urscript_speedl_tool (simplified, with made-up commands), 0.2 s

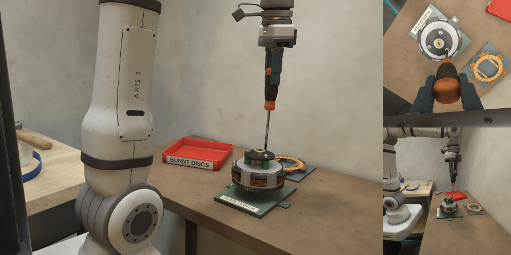R 192 88 774, 2 100 1, -8 -1 100, 31. Camera 384, 0 26 96, 100 -2 0

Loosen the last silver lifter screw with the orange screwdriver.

speedl(in_tool([-0.001, 0.005, -0.013, -0.01, 0.00, -1.59]), a=5)
rq_move(255)
